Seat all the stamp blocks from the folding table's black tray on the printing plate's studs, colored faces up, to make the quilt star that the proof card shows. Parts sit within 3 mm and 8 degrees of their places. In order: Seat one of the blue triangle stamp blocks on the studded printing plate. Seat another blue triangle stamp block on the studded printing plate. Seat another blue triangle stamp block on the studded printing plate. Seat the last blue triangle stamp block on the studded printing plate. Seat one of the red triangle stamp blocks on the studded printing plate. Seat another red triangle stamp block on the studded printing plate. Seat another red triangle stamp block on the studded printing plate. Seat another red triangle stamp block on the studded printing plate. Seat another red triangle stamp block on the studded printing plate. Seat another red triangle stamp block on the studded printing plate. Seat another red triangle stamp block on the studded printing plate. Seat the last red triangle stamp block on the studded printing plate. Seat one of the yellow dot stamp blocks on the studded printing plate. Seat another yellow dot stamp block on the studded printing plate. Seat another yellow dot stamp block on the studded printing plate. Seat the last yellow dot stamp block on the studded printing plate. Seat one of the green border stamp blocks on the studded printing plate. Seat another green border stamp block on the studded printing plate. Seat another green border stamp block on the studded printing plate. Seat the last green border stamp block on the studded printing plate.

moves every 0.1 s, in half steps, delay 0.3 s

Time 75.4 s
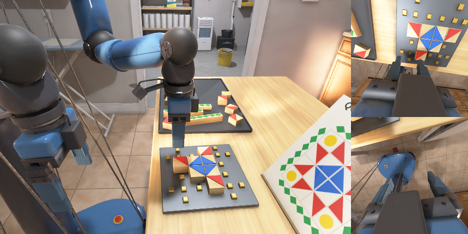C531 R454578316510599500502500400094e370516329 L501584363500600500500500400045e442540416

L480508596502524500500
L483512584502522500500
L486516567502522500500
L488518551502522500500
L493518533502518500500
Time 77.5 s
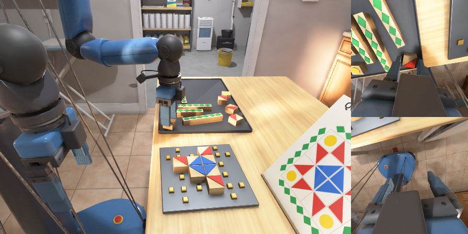C531 R454578316510599500502500400094e370516329 L496595398500600501464500407045e423541429

hold
hold
hold
hold
hold
hold
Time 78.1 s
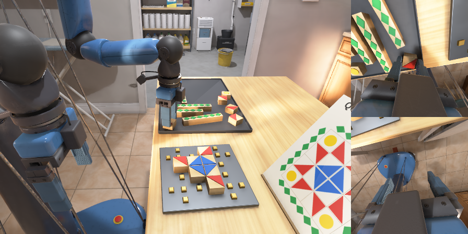C531 R454578316510599500502500400094e370516329 L496596398500600501464500407034e423541429

hold
L500488500
L500476500
L500462500
L503454494
L510454471500494500500
L520460448500486500500
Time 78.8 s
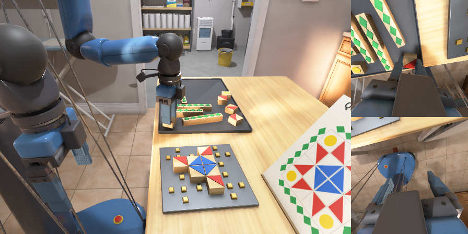C531 R454578316510599500502500400094e370516329 L496592398500600500464500407034e423541429

L529474429500482500500
L534488418500478500500
L535496414500478500500
L533500416498478500500
L530506422498476500500
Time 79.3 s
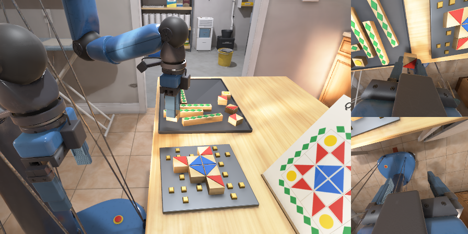C531 R454577316510599500502500400094e369516329 L501582385500600501474501403034e435541423

L526510431498476500500
L520514446498478500500
L516516460498478500500
L510514473498482500500
L506510487500488500500
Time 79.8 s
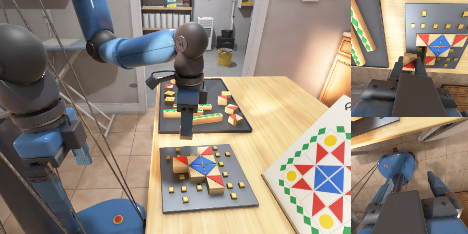C531 R454578316510599500502500400094e369516329 L508583365500600501494501400034e447539413

L503504496500492500500
L500500500
hold
hold
L500510500
